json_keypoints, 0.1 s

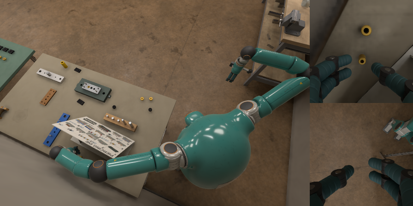R 292 -371 1070, 0 0 -100, -58 81 0, 22, tips 0 -20 146, 12 19 146, -12 19 147. L 321 746 898, 0 0 -100, 94 -34 0, 29, tips 0 24 145, 12 -22 146, -12 -23 146. Base. Camera -6 321 1983, 37 -16 -92, -46 -89 -2
{"right": {"points": [292.3, -370.5, 1189.8, 304.2, -387.9, 1069.9, 280.0, -354.0, 1069.8], "thumb": [0.0, -19.9, 145.8], "index": [11.5, 18.7, 146.4], "middle": [-11.5, 18.9, 146.6]}, "left": {"points": [320.7, 745.9, 1017.9, 343.8, 737.4, 897.9, 297.4, 753.9, 897.9], "thumb": [0.0, 23.8, 144.9], "index": [11.5, -22.5, 146.4], "middle": [-11.5, -22.6, 146.4]}, "base": [0.0, 0.0, 0.000]}

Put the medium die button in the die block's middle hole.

{"right": {"points": [292.1, -370.5, 1190.0, 304.0, -387.9, 1070.0, 279.9, -354.1, 1069.9], "thumb": [0.0, -20.3, 145.7], "index": [11.5, 18.4, 146.3], "middle": [-11.5, 19.7, 147.1]}, "left": {"points": [321.1, 746.2, 1001.1, 344.6, 737.7, 881.2, 297.8, 754.5, 881.1], "thumb": [0.0, 24.0, 145.0], "index": [11.5, -22.7, 146.5], "middle": [-11.5, -22.9, 146.5]}, "base": [0.2, -0.1, 0.000]}
